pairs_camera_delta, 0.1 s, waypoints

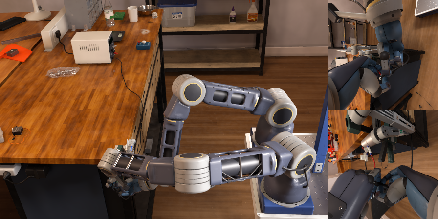R -197 295 1409, -96 9 -28, -20 48 86, 2, tips 14 27 90, 16 44 91, 5 38 52, -8 36 47. L -201 285 1419, -43 75 51, -40 35 -85, 0, tips 12 -27 90, 16 -43 92, 5 -38 53, -9 -36 46. Camera 2003, -6 -83 -56

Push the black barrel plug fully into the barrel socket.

R: position x=-5 y=-5 z=+1 rotation rx=+0.1 ry=+0.0 rz=+0.4 grip=-2 thumb thumb_x=+3 thumb_y=+8 thumb_z=-4 index index_x=+2 index_y=-9 index_z=-5 middle middle_x=+0 middle_y=+0 middle_z=+0 ring ring_x=+0 ring_y=+0 ring_z=+1 | L: position x=+2 y=+4 z=+0 rotation rx=-0.2 ry=+0.1 rz=-0.1 grip=-1 thumb thumb_x=+4 thumb_y=-14 thumb_z=-7 index index_x=+3 index_y=+14 index_z=-10 middle middle_x=+0 middle_y=+0 middle_z=+1 ring ring_x=+0 ring_y=+0 ring_z=+0
